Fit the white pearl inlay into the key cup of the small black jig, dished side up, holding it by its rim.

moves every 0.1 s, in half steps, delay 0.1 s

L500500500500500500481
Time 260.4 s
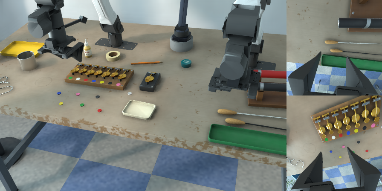C538 R426645498502600502591499459075 L560648437499600501591501459075

L491502506503498500500
L473504512504494501500
L450508522507486500500
L423510532508476499500
L403512544510470500500
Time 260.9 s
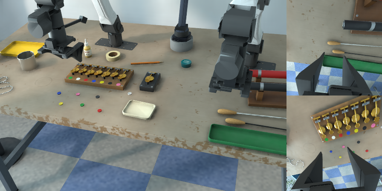C538 R426645498502600502591499459075 L555648439499600503593502464056

L394510552511464499500
L391508557513462500500
L389504559513462500500
L385504558513462500500
L382506558513462500500
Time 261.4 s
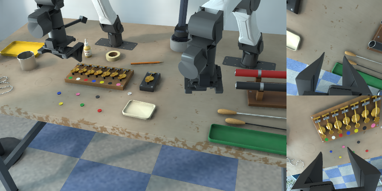C538 R426645498502600502591499459075 L533650450498600510599503490056

L382510556513462500500
L386514556513462500500
L387516555512462497500
L387514555512462497500
L385514555513462500500
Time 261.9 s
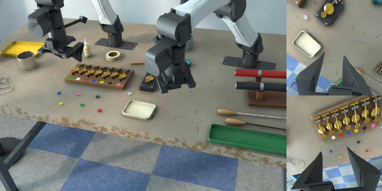C538 R426645498502600502591499459075 L509652461494599516598503519056

L385518558513462500500
L392520558513464500500
L402524556511468499500
L418522548511474499500
L434522537510480497500
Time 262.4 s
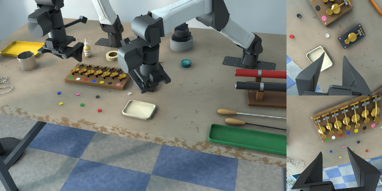C538 R426645498502600502591499459075 L487655471489597520590501544056

L451518528507486498500
L466516522
L481510515
hold
hold
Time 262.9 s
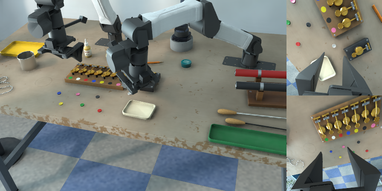C538 R426645498502600502591499459075 L477657474486597520586502551056

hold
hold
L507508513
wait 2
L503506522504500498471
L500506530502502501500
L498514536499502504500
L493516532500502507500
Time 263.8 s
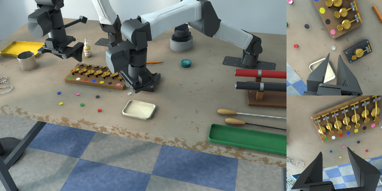C538 R426645498502600502591499459075 L477660477486597521586501550027

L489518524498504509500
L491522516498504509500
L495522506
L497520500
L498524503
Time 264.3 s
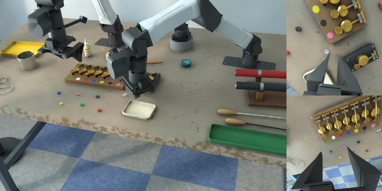C538 R426645498502600502591499459075 L476668480484597521587503549027

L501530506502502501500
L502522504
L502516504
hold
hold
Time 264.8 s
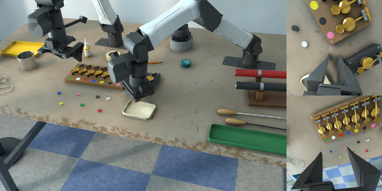C538 R426645498502600502591499459075 L476671480484596521587504549027

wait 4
L504486501499502502500
R500500500500504500481 L507456500
R505504494502518497500 L514422498
R513508487503536492500 L521394489
R528510473504550491500 L545390471492510507500
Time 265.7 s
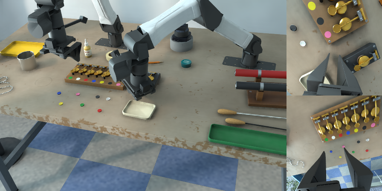C538 R426645498502600503590499456056 L478668480486596522587501549027

R540510460506558489500 L575404454486518505500
R547510452504562491500 L599430443482528504500
R552512449503562490500 L614456444482532501500
R559516449506562489500 L623474445483536499500
R559518449506562489500 L624480447484536498500
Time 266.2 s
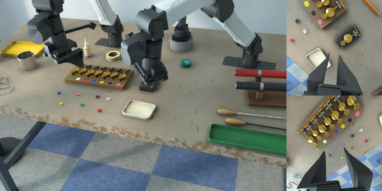C538 R434647491510599503565496424056 L493652472487598516593507535027

R556516450506562489500 L623480445483536499500
R555510449503564490500 L619478443483536499500
R556506450502564491500 L619478440483536499500
R559504452500564490500 L619478437483536499500
R558508454500562490500 L621482437483536499500
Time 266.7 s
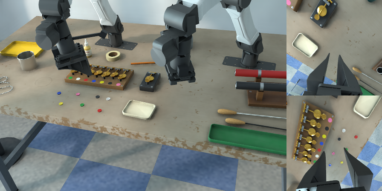C538 R445649481518598499523495403056 L518648461492599509599507508027

R554508456500562490500 L619484440484536501500
R547512458500562490500 L614486444484534501500
R542514462500560490500 L604484446484532501500
R537516468500554490500 L592486455486526499500
R531516473502548491500 L578486464488520499500
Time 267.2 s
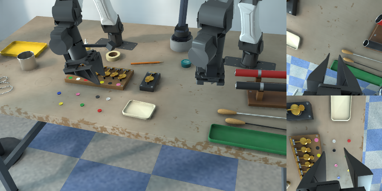C538 R455653472522597492477498403056 L543645448493600501598507482027

R523518480502532494500 L557488475494512501500
R515520484502516497500 L535488484495506504500
R510514490 L519490492
L510492497498502503500
hold
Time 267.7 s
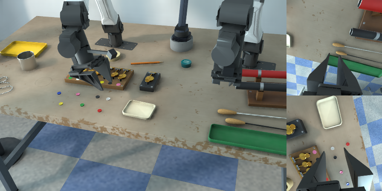C538 R459656468523597488456499410056 L553644443493600497596506472027

hold
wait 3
R500508507501500498471
R493510515
R493530522504500495500
R492546524506500495500
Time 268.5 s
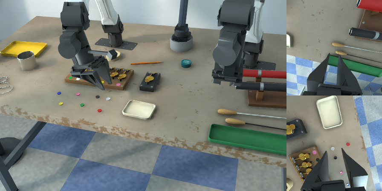C538 R459657468523597489456500410032 L554644443493600497596506472027

R492550517
R496548509504500495500
R499548504
R501548506506498495500
R501544506
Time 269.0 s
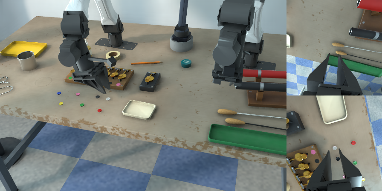C538 R457665471525596491456503410027 L554644443493600497596506472027

R502538504
R502532504504500495500
R500526503
R500522503
R500518503501500498500
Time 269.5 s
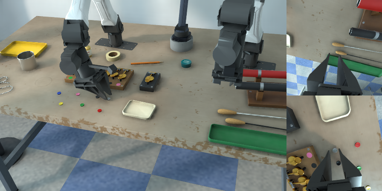C538 R458671471527596493457506410027 L554644443493600497596506472027

hold
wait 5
R505514504500498500500
R510518503500496500500
R508522503500498503500
R506526502
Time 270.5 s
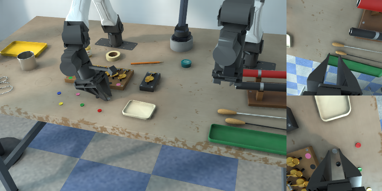C538 R458672471526596493457505410027 L554644443493600497596506472027

hold
R506526502502500501485
hold
hold
hold
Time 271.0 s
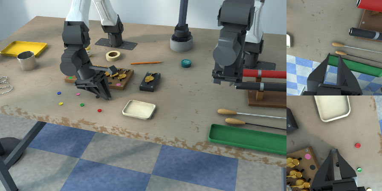C538 R458672471527596492457504410014 L554644443493600497596506472027

hold
R504526508505500504497
hold
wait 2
R495500506502500504496
R492472501498500506500
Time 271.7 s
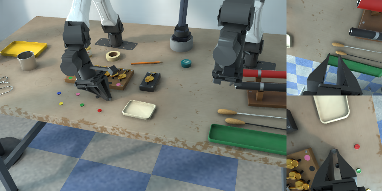C538 R459672470527596491457503410014 L554644443493600497596506472027

R499446502497490508500
R514422501496480509500
R534412501494470511500
R558420509495464514500
R579446525499460514500
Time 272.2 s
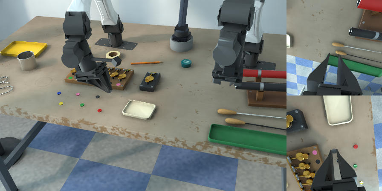C538 R462663472524597494467502406014 L554644443493600497596506472027

R589470538502460514500
R591484539503462512500
R586486536500464513500
R579496528501466511500
R573506523504470511500
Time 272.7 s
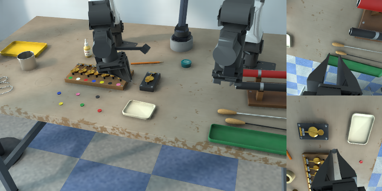C538 R478659478516599501492502400014 L554644443493600497596506472027

R563510523506476509500
R551512522504484508500
R542504517500490503500
R535498510497496500500
R525498507
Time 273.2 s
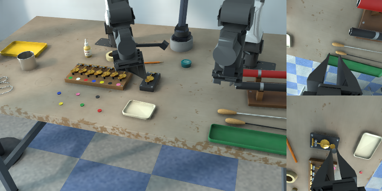C538 R492660483511599504508504400014 L554644443493600497596506472027

R515498507
hold
R504494501
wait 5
R491498498496500502500
R481504495496502505500
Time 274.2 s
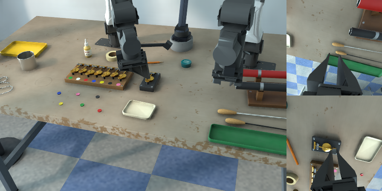C538 R494660484511599505508504400014 L554644443493600497596506472027

R482508497
R487506497
R491504498
hold
hold
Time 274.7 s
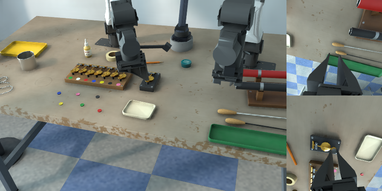C538 R492662484509599504507503400014 L554644443493600497596506472027

R493498500
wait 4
R500500500
R506502502
R506504502
R506506499
R507504500496498502500
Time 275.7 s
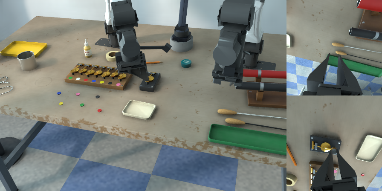C538 R493663484509599504507503400014 L554644443493600497596506472027

R510502500
R514502498
R518500499
R526500499497500498500
R528500499
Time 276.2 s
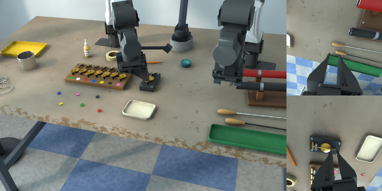C538 R493663484508600504507503400014 L554644443493600497596506472027

R528500499
hold
hold
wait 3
R528500499496496495510
hold
